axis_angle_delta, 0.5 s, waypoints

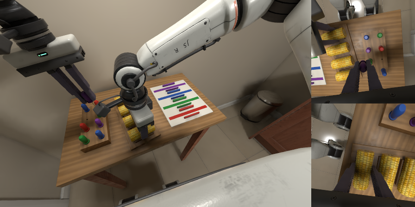R 351 -21 39, 0 0 -100, 97 23 0, 43. L 442 127 172, -3 -13 -99, -11 99 -13, 18. Base. Head -16 49. Camera 145 -21 422, 64 -18 -75, -27 -96 0

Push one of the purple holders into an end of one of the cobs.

right position: 0.1 -0.3 2.8; gripper: 4.0
left position: 0.0 0.0 0.0; gripper: 1.5
base: 0.0 0.0 -0.1
